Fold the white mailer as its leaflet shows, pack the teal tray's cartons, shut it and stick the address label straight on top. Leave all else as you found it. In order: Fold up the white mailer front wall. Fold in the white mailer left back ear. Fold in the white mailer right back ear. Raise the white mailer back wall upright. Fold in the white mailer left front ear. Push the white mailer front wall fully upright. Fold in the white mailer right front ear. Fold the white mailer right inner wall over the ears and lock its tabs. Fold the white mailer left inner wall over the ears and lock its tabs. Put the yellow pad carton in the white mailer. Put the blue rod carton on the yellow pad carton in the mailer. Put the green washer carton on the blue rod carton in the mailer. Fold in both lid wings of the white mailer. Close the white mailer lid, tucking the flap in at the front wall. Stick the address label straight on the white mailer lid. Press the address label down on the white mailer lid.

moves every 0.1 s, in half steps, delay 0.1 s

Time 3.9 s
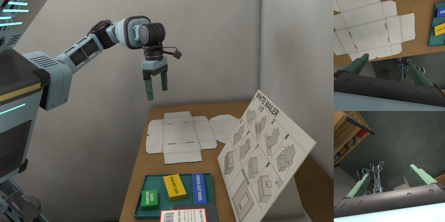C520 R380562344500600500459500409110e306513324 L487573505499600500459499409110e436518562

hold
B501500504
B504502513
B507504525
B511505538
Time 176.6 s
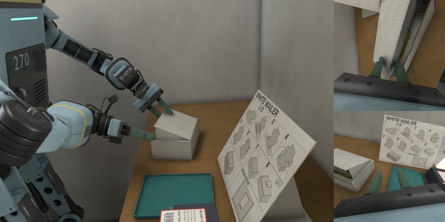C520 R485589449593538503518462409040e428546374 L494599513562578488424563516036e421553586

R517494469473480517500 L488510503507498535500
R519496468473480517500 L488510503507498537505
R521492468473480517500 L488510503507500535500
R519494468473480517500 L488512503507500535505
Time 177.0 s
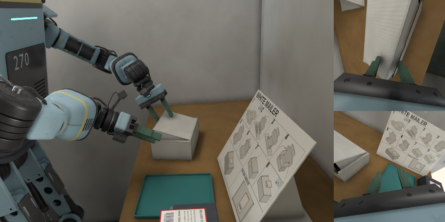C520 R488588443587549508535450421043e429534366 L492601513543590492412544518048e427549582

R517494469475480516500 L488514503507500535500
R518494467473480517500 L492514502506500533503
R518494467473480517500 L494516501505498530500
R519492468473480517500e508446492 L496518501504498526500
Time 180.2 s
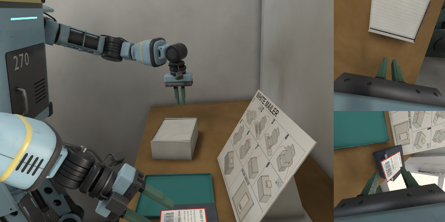C520 R492604377579561496561421497060e406517343 L508596541500600500402500520013e439536576

hold
R498500500500498500484
hold
R500500500500500500500
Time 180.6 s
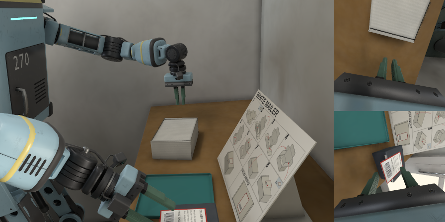C520 R493604377579562496561421497060e407517343 L508596542500600500402500520013e439536576

hold
R500500500
R500500500500500500484
hold
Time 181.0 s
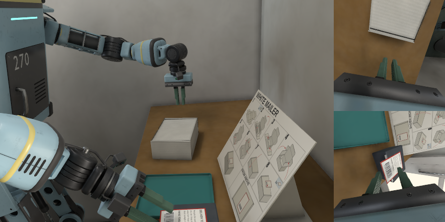C520 R492604377579561497561421497038e406517343 L508596542500600500402500520013e439536576

hold
hold
R500500500500500500485
hold
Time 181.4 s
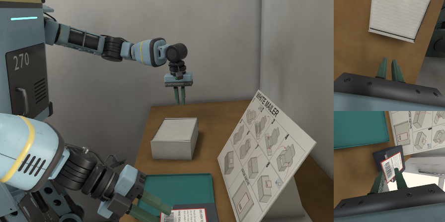C520 R492604377579562497562421497023e406517343 L508596541500600500402500520013e439536576

hold
hold
hold
R508500498500500498486
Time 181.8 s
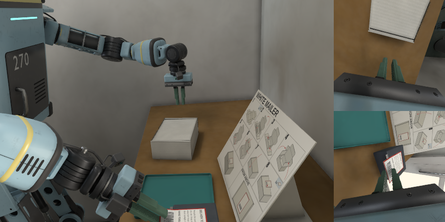C520 R492604377578562497562422497014e406517343 L508596541500600500402500520013e439536576

hold
hold
hold
hold
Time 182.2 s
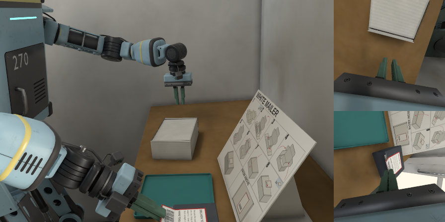C520 R492603377579561497561421498001e406517343 L508596542500600500402500520013e439536576

hold
R508510498
hold
hold
R502496500500502502506
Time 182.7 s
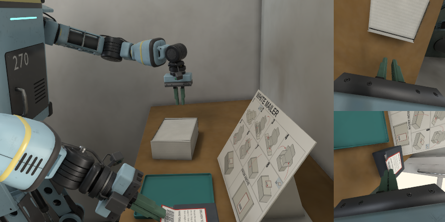C520 R492603377580560497560420498001e406517343 L508596542500600500402500520013e439536576

R496480501
R489470505500500502490
R484460510500500502500
R492450527
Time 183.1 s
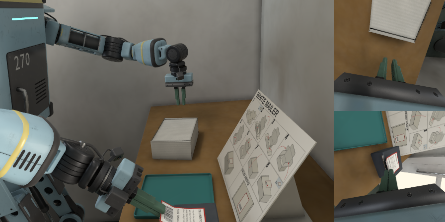C520 R491599378579561497561421497000e404515341 L509596541500600500402500520013e439536576

R501444547e511476501
R509444562499500502500
R514450573499500504500
R516464582500500508500
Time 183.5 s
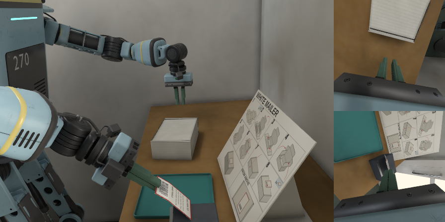C520 R490589385579562497561421497000e405510341 L508596541500600500402500520013e439536576

R523476591501500512500
R529482598501500514500e586482557
R530486602500500515500e589480568
R525488601499500513500e582488572
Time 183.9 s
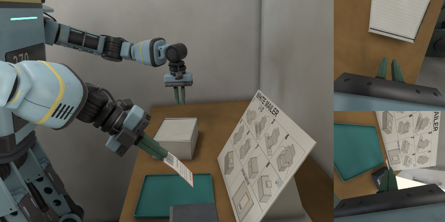C520 R495581407573568497568427497000e421508350 L508596541500600500402500520013e439536576

R519492602500502510500e573496577
R513496602e567504580
R512496604500504500500e561508586
R503506604500506498500e556518591
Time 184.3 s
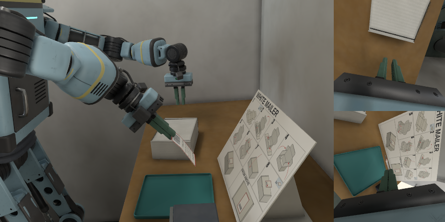C520 R500579427568573496573432496000e437506367 L508596541500600500402500520013e439536576

R501500603500506492500e546520594
R495506602500508490500e541526597
R493506605499508488500e534530605
R493508605497508488500e525532609
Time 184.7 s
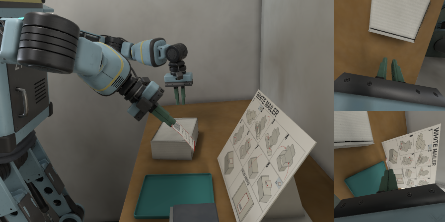C520 R501580453571570492570429493000e448511388 L508596541500600500402500520013e439536576

R493506605499508488500e517530611
R491506605499506488500e507528612
R491508605499506488500e498530614
R493504603499508488500e489528614
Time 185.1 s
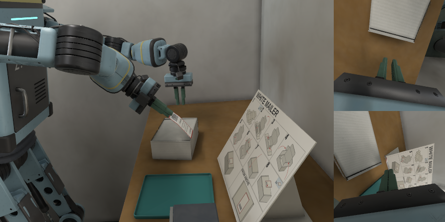C520 R499581474575564487564424490000e453517413 L508596542500600500402500520013e439536576

R491508597500508490500e482528608
R493504562498504492500
R499498519499500496500
R501502498
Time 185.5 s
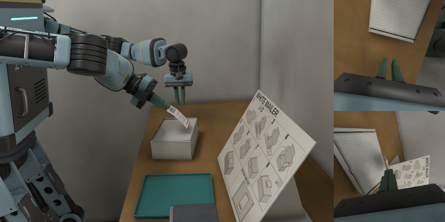C520 R497582496580557482556418488000e450523435 L508596542500600500402500520013e439536576

hold
hold
hold
R494512501
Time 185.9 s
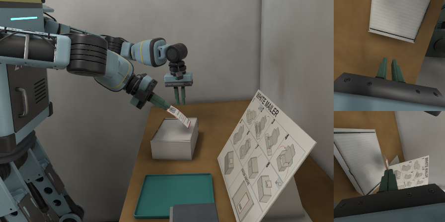C520 R498583496580557482556418488000e449523434 L508596541500600500402500520013e439536576

R488526503
R488532503
R490528502
R488526501
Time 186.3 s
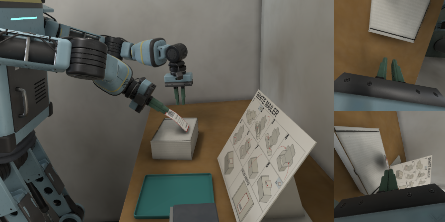C520 R496587496580557482556418488000e448526436 L508596541500600500402500520013e439536576

R488524501
R486524503500500498500
R486524503499500496500
R488522503499500494500
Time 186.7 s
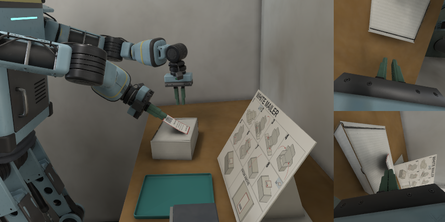C520 R493593497580557482555418488000e447530437 L508596541500600500402500520013e439536576

R490524502498500492500
R490524502498500492500
R490522502500500490500
R494520501499500488500
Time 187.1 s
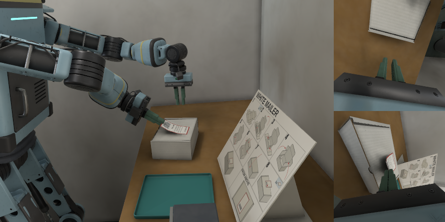C520 R491598497583553481551415489000e444534440 L508596541500600500402500520013e439536576

R496518501497500488500
R496510501
R498502500
hold
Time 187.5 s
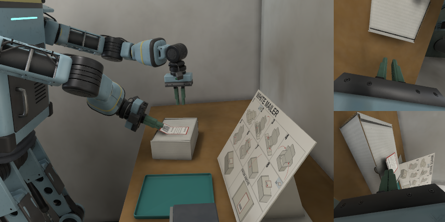C520 R490602498587545481544411490000e442538442 L508596542500600500402500520013e439536576

hold
R500498500500500500510
R498496500500500500515
R496494501
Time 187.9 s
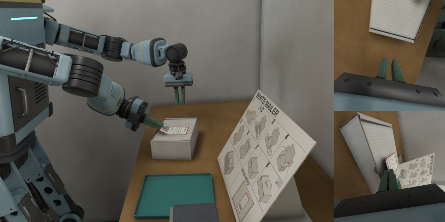C520 R490601498587545481544411490009e442538442 L508596541500600500402500520013e439536576

R492492502
R484490502
R478486503500500500503
R472484503
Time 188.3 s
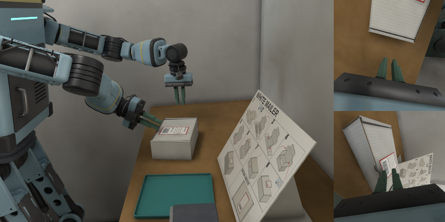C520 R487599498587545481544411490018e442537442 L508596541500600500402500520013e439536576

R467480498500500500504
R457474469
R450466440500500500504 L499500494
R448464422 L494502468
